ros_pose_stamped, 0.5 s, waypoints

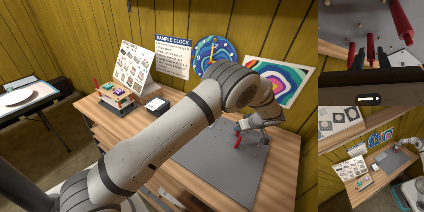R 754 -23 64, 24 44 -86, -88 47 0, 30. Camera 114 -206 660, 46 63 -63, 79 -61 -4
pose: {position: {x: 0.7538, y: -0.0226, z: 0.0640}, orientation: {x: -0.499, y: 0.826, z: 0.134, w: 0.225}}
gripper: {position: 0.0300}

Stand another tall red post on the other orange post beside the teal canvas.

pose: {position: {x: 0.7536, y: -0.0226, z: 0.0637}, orientation: {x: -0.499, y: 0.826, z: 0.133, w: 0.225}}
gripper: {position: 0.0002}
